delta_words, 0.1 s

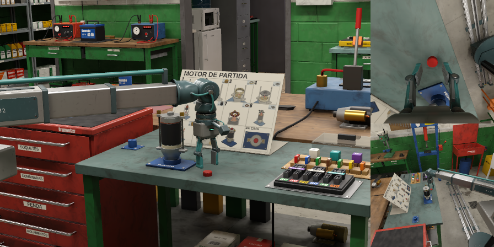R 51 556 1865, 0 100 0, -81 0 -59, 46. Base. Camera 1480, -1 22 97, 100 3 0

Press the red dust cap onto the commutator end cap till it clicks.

R down 10 B500500500
